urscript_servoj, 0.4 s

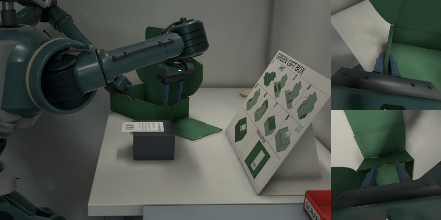R joints 109 30 -109 88 -70 77 -38, 505 -117 83, 0 10 -99, -100 -2 0, 51. L joints 115 25 -128 117 -129 65 -75, 511 113 43, 68 7 -73, 0 -99 -10, 14. Torso joints 250. Base. Camera -475 -1098 487, 66 68 -30, 72 -69 2
servoj([1.8943, 0.5219, -1.9068, 1.5283, -1.2177, 1.3385, -0.6614]) # right
rq_move(138) # right
servoj([2.0060, 0.4289, -2.2381, 2.0482, -2.2492, 1.1372, -1.3162]) # left
rq_move(222) # left
set_torso([0.250])
set_base([0.000, 0.000, 0.0000])

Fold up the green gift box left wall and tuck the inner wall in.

servoj([1.8795, 0.5179, -1.9142, 1.5191, -1.2220, 1.3319, -0.6700]) # right
rq_move(137) # right
servoj([1.9527, 0.3881, -2.2615, 2.0050, -2.2717, 1.1472, -1.2907]) # left
rq_move(215) # left
set_torso([0.248])
